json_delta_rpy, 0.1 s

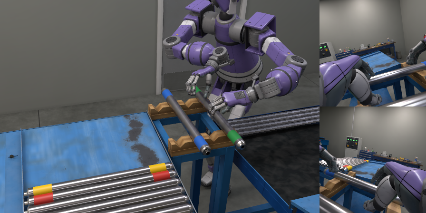R 556 192 1053, 50 28 -82, 84 -40 38, 50, tips 15 14 125, 21 79 126, 4 80 125, -12 80 122. L 620 329 1054, 13 -53 -84, -83 40 -38, 50, tips 15 -14 124, 21 -79 126, 4 -79 125, -12 -80 121. Base. Camera 1789 1018 1843, -66 -56 -50, -66 75 2

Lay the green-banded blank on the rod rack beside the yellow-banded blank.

{"right": {"grip": 0.53}, "base": {"forward": -11.9, "left": 10.8, "turn_left": -0.8}}
